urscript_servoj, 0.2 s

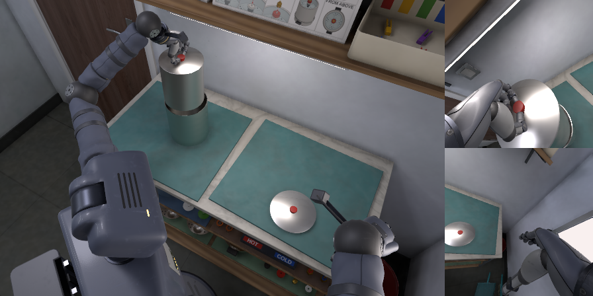R joints -12 138 33 114 110 -56 50, 489 -233 435, 0 0 -100, 100 0 0, 96, tips 15 -12 123, 21 106 124, 4 106 125, -13 107 122, -28 104 102. L joints 103 87 -67 96 71 -94 35, 456 571 415, 4 0 -100, -84 -54 -3, 10, tips 17 -30 107, 17 -64 109, 6 -45 63, -10 -43 56, -22 -42 51. Torso joints 730. Base. Camera 109 -280 1113, 31 51 -80, 86 -52 1
servoj([-0.2060, 2.4010, 0.5754, 1.9892, 1.9216, -0.9842, 0.8783]) # right
rq_move(0) # right
set_thumb([0.015, -0.012, 0.123]) # right
set_index([0.021, 0.106, 0.124]) # right
set_middle([0.004, 0.106, 0.125]) # right
set_ring([-0.013, 0.107, 0.122]) # right
set_little([-0.028, 0.104, 0.102]) # right
servoj([1.7912, 1.5244, -1.1633, 1.6829, 1.2307, -1.6450, 0.6077]) # left
rq_move(229) # left
set_thumb([0.017, -0.030, 0.107]) # left
set_index([0.017, -0.064, 0.109]) # left
set_middle([0.006, -0.045, 0.063]) # left
set_ring([-0.010, -0.043, 0.056]) # left
set_little([-0.022, -0.042, 0.051]) # left
set_torso([0.730])
set_base([0.000, 0.000, 0.0000])

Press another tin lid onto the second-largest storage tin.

servoj([-0.1993, 2.3932, 0.5715, 1.9952, 1.9190, -0.9852, 0.8776]) # right
servoj([1.7960, 1.5260, -1.1552, 1.6865, 1.2347, -1.6438, 0.6130]) # left
rq_move(255) # left
set_thumb([0.019, -0.051, 0.094]) # left
set_index([0.023, -0.040, 0.093]) # left
set_middle([0.006, -0.044, 0.063]) # left
set_ring([-0.011, -0.042, 0.056]) # left
set_little([-0.022, -0.042, 0.052]) # left
set_base([0.000, 0.000, -0.0003])
